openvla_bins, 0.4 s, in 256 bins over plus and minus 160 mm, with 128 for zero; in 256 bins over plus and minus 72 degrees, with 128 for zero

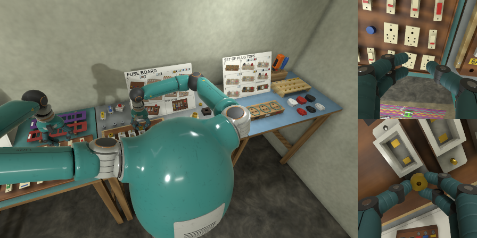R -213 46 1044, -6 68 73, -99 -14 5, 11, tips 0 -15 144, 12 17 146, -12 9 144. L -519 94 812, -6 69 72, 90 -27 34, 25, tips 0 22 145, 12 -21 146, -12 -21 146. Base. Camera 856, 6 -69 -72

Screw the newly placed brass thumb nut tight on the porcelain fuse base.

129 127 127 128 129 129 23 128 104 141 128 152 138 128 142 134 128 128 128 128 128 128 51 128 128 128 128 128 128 128 128 128 128 128 128
